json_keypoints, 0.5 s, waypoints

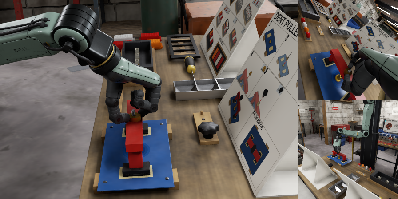R 465 -188 97, 0 0 -100, 95 30 0, 12, tips 23 34 129, 24 77 131, 8 54 76, -14 51 67. Camera 262 -1073 534, 24 89 -39, 96 -28 -5
{"arm": {"points": [465.5, -188.8, 217.5, 449.9, -193.3, 97.5, 480.5, -183.6, 97.4], "thumb": [23.0, 33.9, 129.1], "index": [24.0, 76.6, 131.0], "middle": [8.0, 53.7, 76.3], "ring": [-13.5, 51.1, 67.1]}}

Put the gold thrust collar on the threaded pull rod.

{"arm": {"points": [465.4, -188.4, 223.5, 445.0, -194.5, 103.5, 485.1, -181.8, 103.5], "thumb": [22.9, 25.7, 130.3], "index": [23.1, 85.4, 130.2], "middle": [8.0, 52.7, 80.3], "ring": [-13.5, 50.1, 71.1]}}
